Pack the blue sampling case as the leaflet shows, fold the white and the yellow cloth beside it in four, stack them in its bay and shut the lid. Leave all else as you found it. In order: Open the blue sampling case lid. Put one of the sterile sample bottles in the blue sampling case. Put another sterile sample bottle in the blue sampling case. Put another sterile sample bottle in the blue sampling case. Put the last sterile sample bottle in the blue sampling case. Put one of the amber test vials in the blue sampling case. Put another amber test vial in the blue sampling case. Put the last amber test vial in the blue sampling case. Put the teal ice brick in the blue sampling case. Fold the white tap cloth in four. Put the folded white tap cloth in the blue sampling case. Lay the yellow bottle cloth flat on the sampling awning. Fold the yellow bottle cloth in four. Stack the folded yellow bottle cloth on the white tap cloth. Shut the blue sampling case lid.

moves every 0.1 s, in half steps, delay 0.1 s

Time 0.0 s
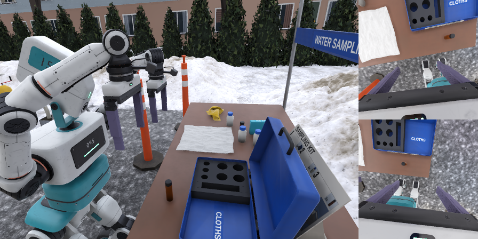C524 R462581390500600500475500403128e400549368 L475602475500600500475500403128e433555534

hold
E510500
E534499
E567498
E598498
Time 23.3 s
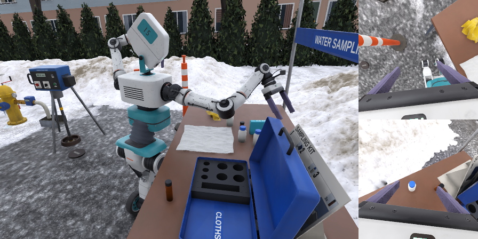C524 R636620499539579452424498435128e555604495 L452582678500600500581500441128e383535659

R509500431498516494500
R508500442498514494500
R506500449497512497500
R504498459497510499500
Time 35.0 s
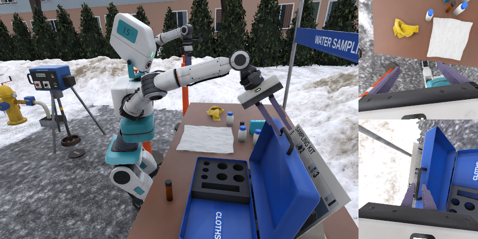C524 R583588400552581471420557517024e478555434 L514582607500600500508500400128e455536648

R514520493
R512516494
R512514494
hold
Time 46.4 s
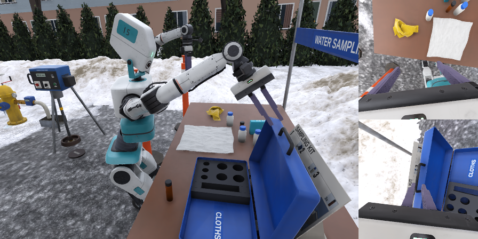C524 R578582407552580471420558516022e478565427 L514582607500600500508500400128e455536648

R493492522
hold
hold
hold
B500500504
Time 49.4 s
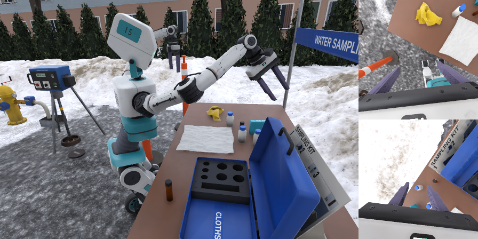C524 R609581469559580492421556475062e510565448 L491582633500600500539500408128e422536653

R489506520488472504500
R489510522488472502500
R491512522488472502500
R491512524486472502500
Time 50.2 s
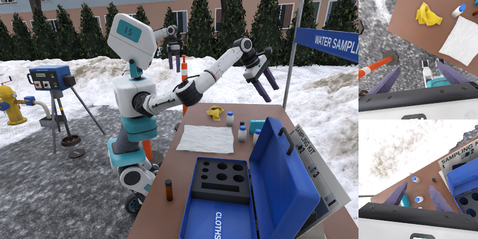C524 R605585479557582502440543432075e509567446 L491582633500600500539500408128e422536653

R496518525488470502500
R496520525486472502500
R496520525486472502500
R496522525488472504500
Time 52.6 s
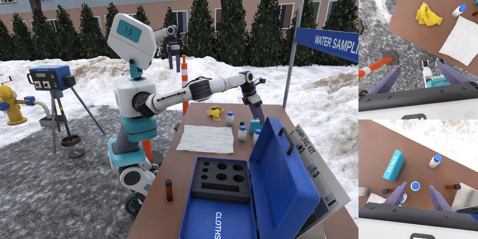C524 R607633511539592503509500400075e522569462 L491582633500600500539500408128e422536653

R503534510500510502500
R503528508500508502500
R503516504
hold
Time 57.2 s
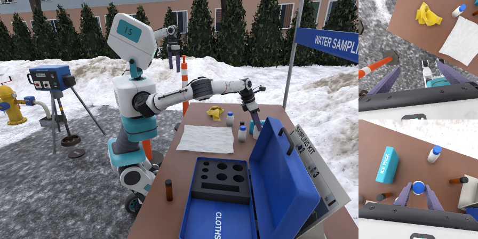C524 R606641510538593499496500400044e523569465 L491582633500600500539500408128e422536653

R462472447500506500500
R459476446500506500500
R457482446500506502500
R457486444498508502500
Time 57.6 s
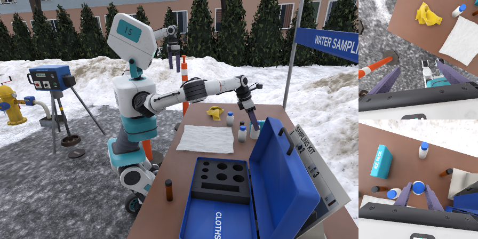C524 R598636500538592497492501400044e515567453 L491582633500600500539500408128e422536653

R459492444498508500500e464524447
R459496444500508500500
R457500442500506502500
R455500444498506502500
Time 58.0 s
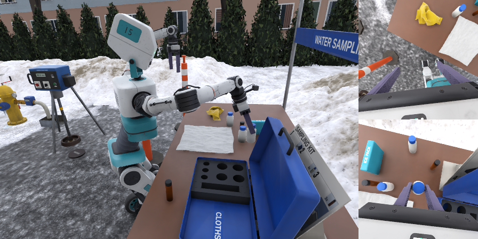C524 R588633486538592495486501401044e507572441 L491582633500600500539500408128e422536653

R453502444498508500500
R453502444498508500500
R455502444500506502500
R457502444500506502500
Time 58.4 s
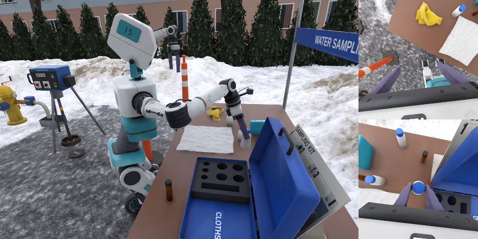C524 R577634474538592493481500402044e497583430 L491582633500600500539500408128e422536653

R457502442498506500500
R459504442498508500500
R464504439498508502500
R470506438498508502500e475556496
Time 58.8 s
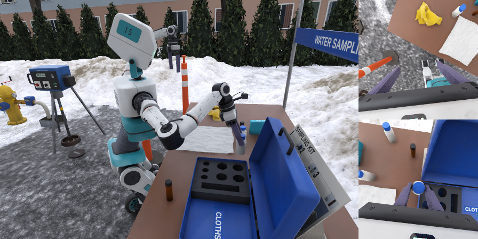C524 R568635461537592492477501403044e489601425 L491582633500600500539500408128e422536653

R480514448
R488522459
R493524471
R495520483
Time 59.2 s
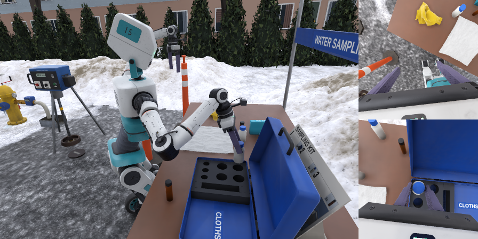C524 R564638451536593491474500403044e484613424 L491582633500600500539500408128e422536653

R497512492
hold
hold
hold
R500502500
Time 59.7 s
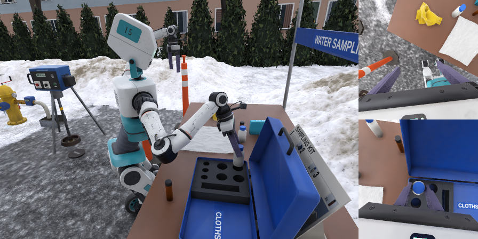C524 R563640449536593490474500403044e482616425 L491582633500600500539500408128e422536653

R500506500
R500510500
R498512500
R498512500
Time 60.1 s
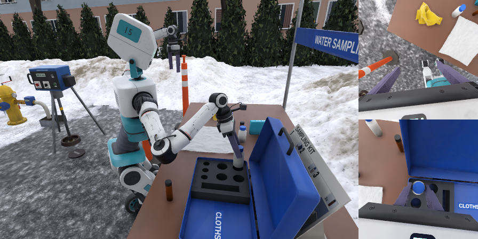C524 R563642449536593490474500403044e482617425 L491582633500600500539500408128e422536653

R500510500
R500510500
R500512500
R500512500
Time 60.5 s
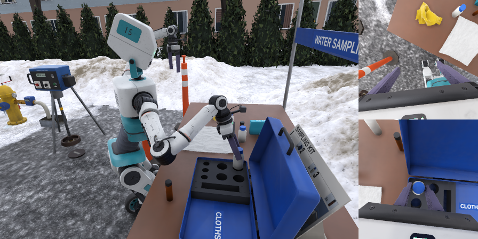C524 R563644449536593490474500403044e481618425 L491582633500600500539500408128e422536653

R500510500
R500510500
R500512500
R500512500
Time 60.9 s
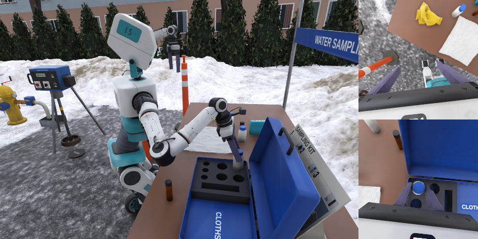C524 R563647449536593490474500403044e480619425 L491582633500600500539500408128e422536653

R500510500
R500510500
R500510500
R500510500
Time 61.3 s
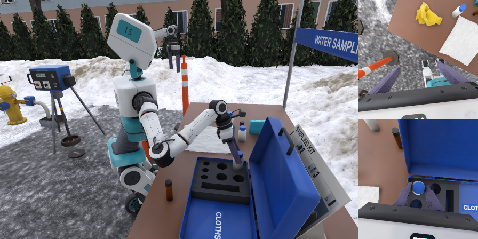C524 R563649449536593490474500403044e479621425 L491582633500600500539500408128e422536653

R500512500
R500512500
R500510500
R500510500
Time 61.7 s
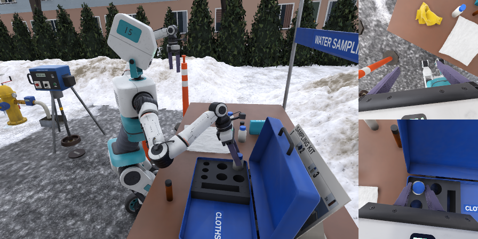C524 R563652449536593490474500403044e478622425 L491582633500600500539500408128e422536653

R500512500
R500512500
R500510500
R498510500
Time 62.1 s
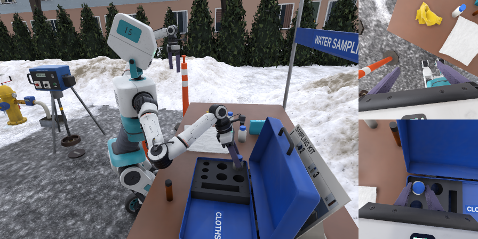C524 R563654449536593490474500403044e478623425 L491582633500600500539500408128e422536653

R498508500
hold
hold
R500502500500500500512
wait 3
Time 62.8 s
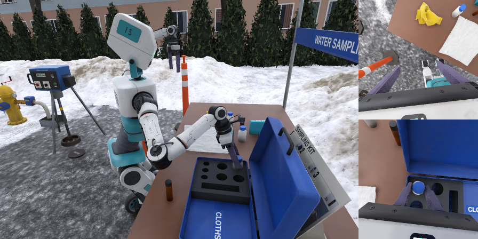C524 R563655449537592490474500403044e477623425 L491582633500600500539500408128e422536653

hold
hold
hold
hold
R498486500500500500513
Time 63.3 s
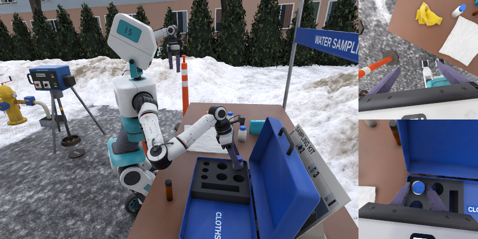C524 R563656449537593490474500403056e477623425 L491582633500600500539500408128e422536653

R496472501500500498500
R494456501499500496500
R492448503499500494500
R497448505498498488500
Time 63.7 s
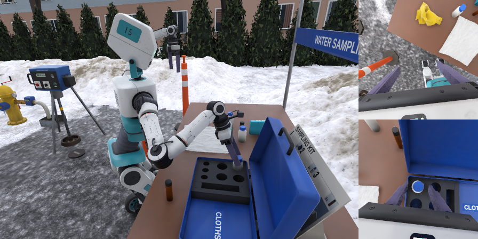C524 R562648449539592490474500403069e478623425 L491582633500600500539500408128e422536653

R502454512497492482500
R513468530497488478500
R524482549496484476500
R530490566496480476500
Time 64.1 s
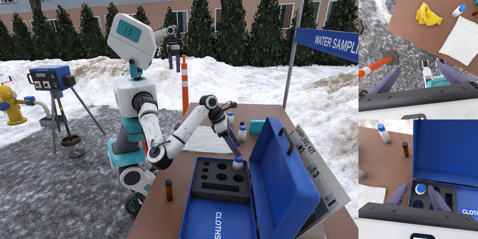C524 R564639454552585491481501402069e477624426 L491582633500600500539500408128e422536653

R534490576496480476500
R534490578496480476500
R538490573499480478500
R548492565500484484500
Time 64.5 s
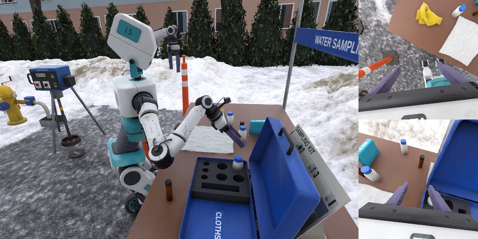C524 R571637471567574497496500400069e478623426 L491582633500600500539500408128e422536653

R563494557501486492500
R576496545501488496500
R584496534502490498500
R587496525502492498500
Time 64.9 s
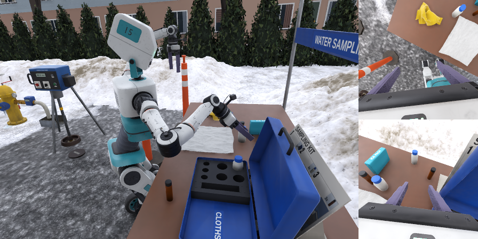C524 R586636482571570504506500400069e487609425 L491582633500600500539500408128e422536653

R590494519502492498500e547366531
R590496517500492500500e551392545
R590498517500492500500e555420554
R590498519502492498500
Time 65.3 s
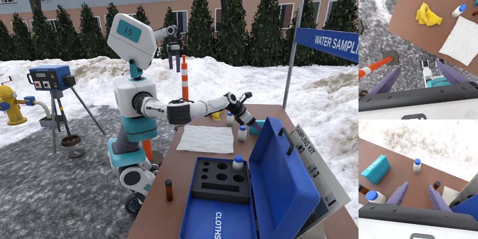C524 R605636486571570508511500401069e498581431 L491582633500600500539500408128e422536653

R592496518501492496500
R590500517502498498500
R588506517500506500500
R586514517500510502500
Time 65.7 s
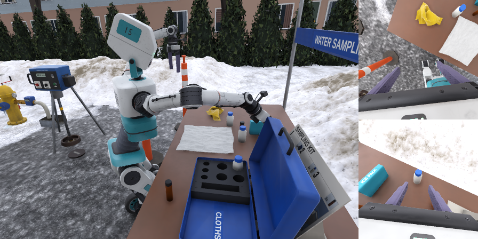C524 R625636490572569511514500401069e511571446 L491582633500600500539500408128e422536653

R579520516500512502500
R569524512500512502500
R556522510500510502500
R544520507500508502500
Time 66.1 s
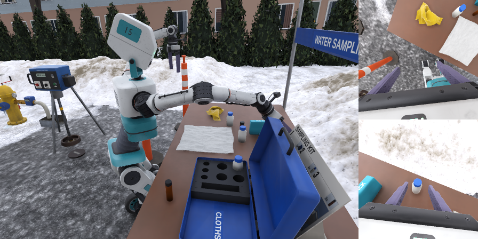C524 R641641493571571505506500400069e524573463 L491582633500600500539500408128e422536653

R531514505500506500500e521514545
R516506502e511500531
hold
hold
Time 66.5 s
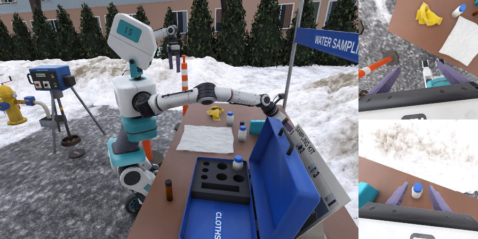C524 R646643494570571502503500400069e529576473 L491582633500600500539500408128e422536653

hold
R506502499e506498513
R512502500e507494529
R514504502e508494539
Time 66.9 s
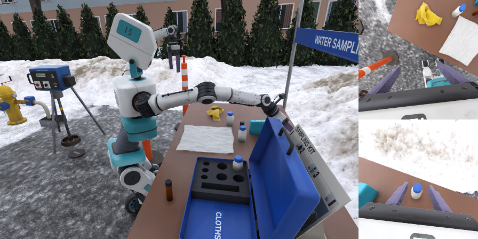C524 R647643494571571502503501400069e529576474 L491582632500600500539500408128e422536653

R514500502e506494540
R508496501e504496524
hold
R500500500
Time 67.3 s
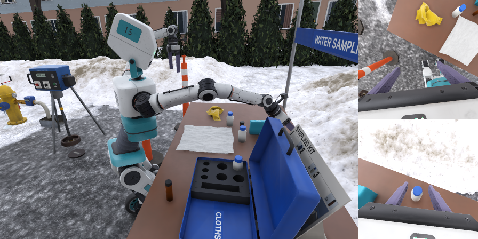C524 R650643494571571502503500400069e530575481 L491582633500600500539500408128e422536653

hold
hold
R500510500e500508500 L500510500e500510500
R500526500e500526500 L500526500e500526500
R500542500e500538500 L500542500e500540502
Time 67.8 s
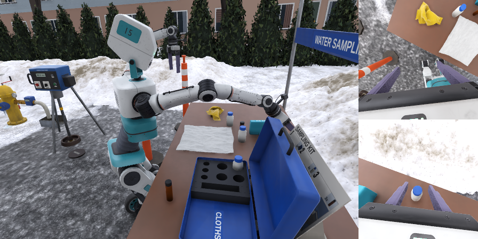C524 R650645494571571502503500400069e530576482 L491583632500600500539500408128e422536653

R500548500e500542500 L500548500e498544502
R500546500e500544500 L500546500e500542502
R500538500e500540500 L500538500e500540500
R500524500e498530498 L500524500e501532496
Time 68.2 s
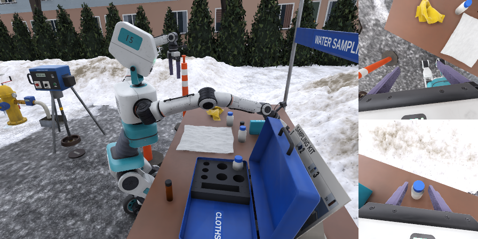C524 R650655494571571502503500400069e531585482 L491594633500600500539500408128e422546654

R500508500
L500500500
hold
hold
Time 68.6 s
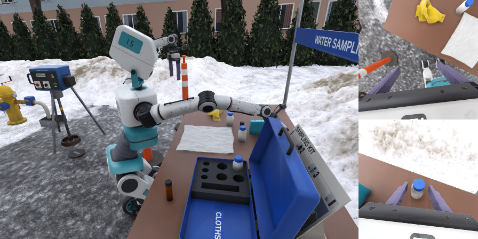C524 R650657494571571502503500400069e530589482 L491595633500600500539500408128e422550653

hold
R500500500500500500496
hold
R500500500500500500496
hold
R500500500500500500496
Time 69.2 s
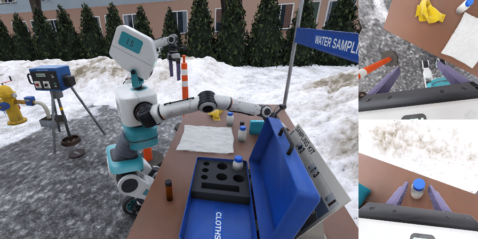C524 R650657494571571502503500400065e530589481 L491596633500600500539500408128e422550653

hold
hold
hold
R500500500500500500496
hold
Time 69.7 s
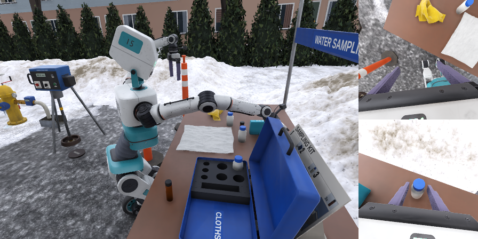C524 R650657494571571502503500400061e530589482 L491596633500600500539500408128e422550653

R500500500500500500496
hold
R500500500500500500496
hold
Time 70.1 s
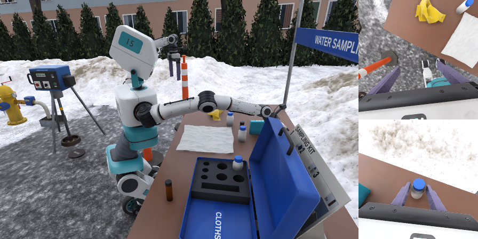C524 R650657494571571502503500400053e530589482 L491596633500600500539500408128e422550653

R500500500500500500496
hold
R500500500500500500496
hold
R500500500500500500496
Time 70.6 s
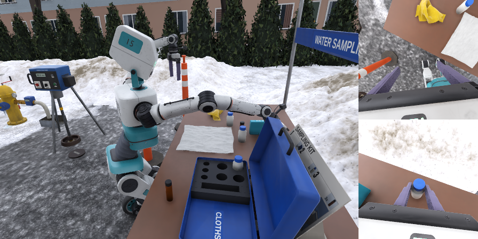C524 R650657494571571502503500400044e530589482 L491596633500600500539500408128e422550653

R500500500500500500505
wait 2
R500498500 L500496500
R500486500e500484502 L500486500e500486500
R500470500e500468502 L500470500e500468500
R500456502e500458500 L500456500e500458500
R500450500e498454498 L500450500e502456498
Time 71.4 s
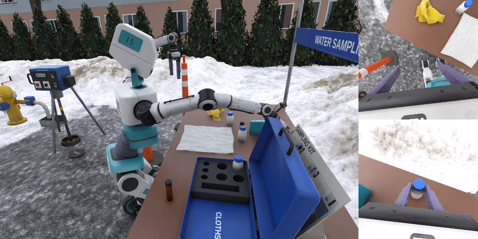C524 R650653494571571502503500400044e530585482 L491592633500600500539500408128e422546653

R500450498e498454498 L500450500e502456498
R500456500e498456498 L500456500e500458498
R500464500e500460500 L500464500e498460500
R500476500e502468502 L500478500e499466504
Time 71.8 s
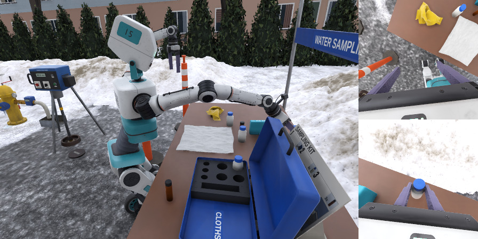C524 R650642494571571502503501400044e530575481 L491581633500600500539500408128e422536653

L500492500
hold
L500500500
hold
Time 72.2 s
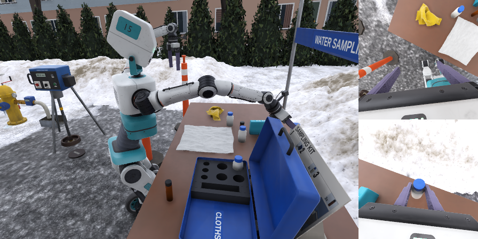C524 R650640494570571502503500400044e531572482 L491578633500600500539500408128e422532653

hold
R492494501
R483490505
R472486504e483464484
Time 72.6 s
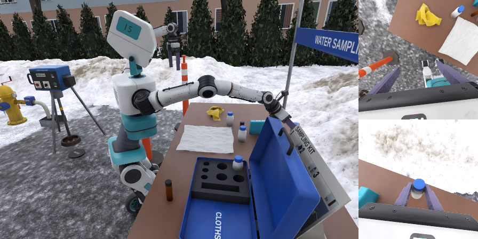C524 R649639495571571502503501400044e530570481 L491578633500600500539500408128e422532653

R464482505e481460479
R458478504498502500500e474454476
R450476504e469452472
R442474503e465450467
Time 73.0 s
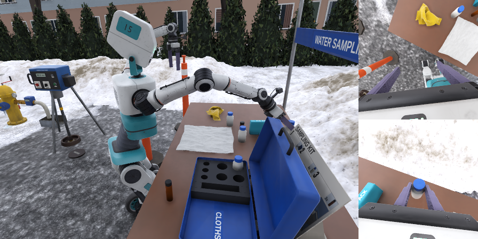C524 R642635496571570501502500400044e526561477 L491578633500600500539500408128e422532653

R436474502502502502500e460454464
R433478500502504502500e459462458
R431484496e458472452
R428488493500504500500e459484446
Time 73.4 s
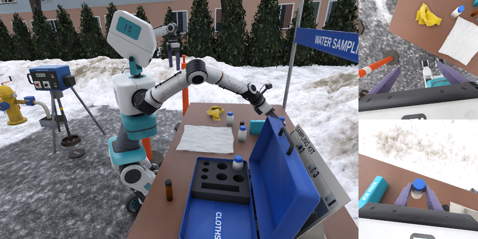C524 R628630496571571501501500400044e517551470 L491578633500600500539500408128e422532653

R428492491500506500500e460498437
R431490488500506500500e462504437
R431492484e459500446
R430494480498504502500e457496456
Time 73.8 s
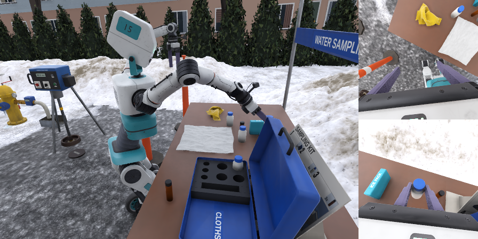C524 R612627494571570498497501400044e508549456 L491578633500600500539500408128e422532653

R432496476498506502500
R433496472500506502500
R433496470500506502500
R434496466498506502500
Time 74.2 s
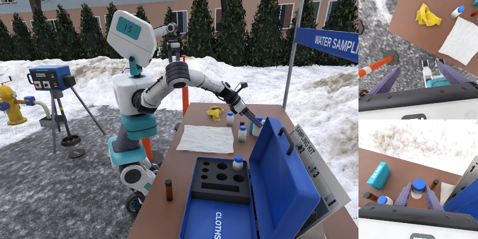C524 R597626490571570496494501400044e497549446 L491578633500600500539500408128e422532653

R437498461498506500500
R441500456500506500500
R444500452500506502500e439496475
R449500445498508502500e437486485
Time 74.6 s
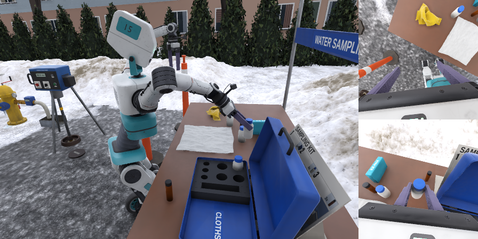C524 R582625482571570494490501400044e485551437 L491578633500600500539500408128e422532653

R452500441498508502500e436486490
R456500438498508502500e434484494
R460500435500508500500e435482500
R464500435500508500500e436484504
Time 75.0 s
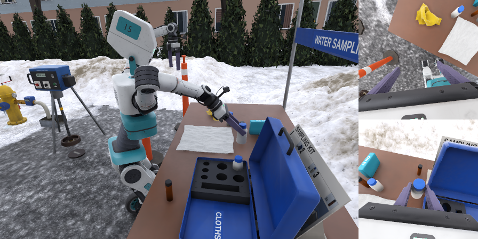C524 R572625469570571490485500401044e470548434 L491578633500600500539500408128e422532653

R466498434498508500500e439500495
R467500432498508502500e439520483
R471502430500506502500e443528482
R479504430500506500500e451524487
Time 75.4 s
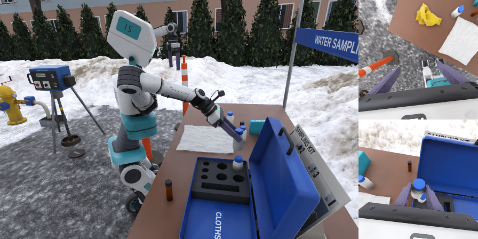C524 R564625455569571486480500402044e455548432 L491578633500600500539500408128e422532653

R484508434498506500500e462528488
R491516439498506500500e474522490
R496522446e489512494
R499522454
